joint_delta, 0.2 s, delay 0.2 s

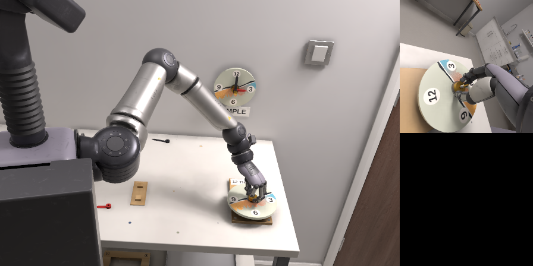R joints 118 22 -57 103 9 -31 94, 180 -554 61, 1 0 -100, -90 -44 -1, 19, tips 12 22 105, 20 54 105, 6 53 105, -8 36 47. Torso joints 783. Base. Camera -613 -147 830, 81 -23 -54, -24 -97 6

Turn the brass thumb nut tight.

R415630484234658061847485t502512497i499495499m500497499r500500500 B500500500
